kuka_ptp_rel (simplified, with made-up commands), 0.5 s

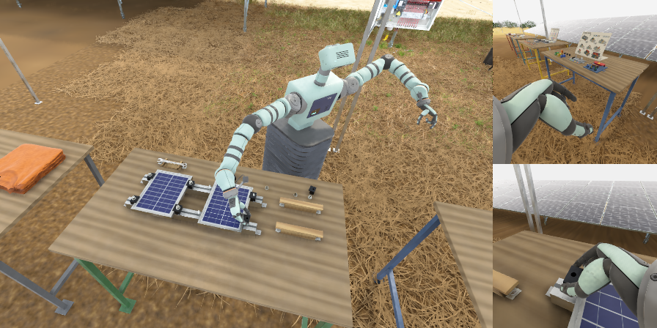R joints 70 96 -115 43 16 51 132, 473 -736 89, 50 46 -74, 70 -71 3, 20, tips 12 16 104, 12 59 105, 5 38 53. L joints 54 113 -53 109 -69 25 -138, 524 397 195, 29 -64 -71, -91 -42 1, 34, tips 13 -7 105, 13 -71 105, 5 -36 63. Torso joints 202. Base. Camera 940 -1068 966, -60 40 -70, 53 84 3

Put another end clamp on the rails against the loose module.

R: PTP_REL {A1 -1.15, A2 -0.74, A3 0.30, A4 -0.73, A5 1.06, A6 0.24, A7 -0.70}
R: GRIP(4.5)
L: GRIP(34.7)
